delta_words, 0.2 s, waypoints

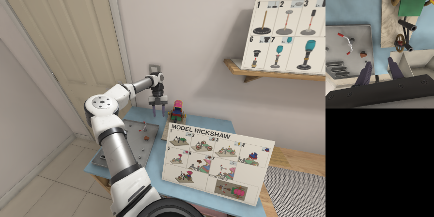R -23 452 513, 5 94 -35, 100 -5 0, 44. Base. Head 9 38. Camera 626, 0 62 79, 100 0 0

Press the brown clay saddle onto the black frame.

R left 10 down 6 near 8 tipaway 2 ccw 8 tipleft 5 B500500500
